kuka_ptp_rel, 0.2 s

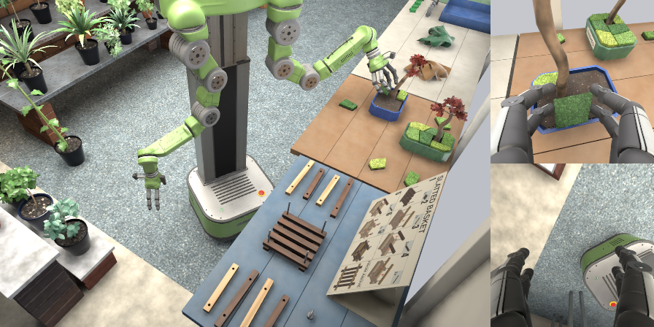R joints 81 -29 29 78 152 93 -78, 120 -439 544, 0 0 -100, -86 51 0, 126, tips 18 -74 147, 18 74 147, -18 74 147, -18 -74 147. L joints 82 1 45 83 84 -125 88, 308 661 932, 67 23 -70, 32 -95 0, 51, tips 18 34 147, 18 -34 146, -18 -36 147, -18 36 147. Torso joints 622. Base. Camera 1184 -570 1854, -59 33 -73, 47 88 2

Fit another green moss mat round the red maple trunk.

L: PTP_REL {A1 -0.21, A2 0.30, A3 -1.02, A4 -0.38, A5 -1.29, A6 1.23, A7 -1.11}
L: GRIP(51.7)
L: SET_ring({ring_x 0.0, ring_y -0.8, ring_z -0.9})
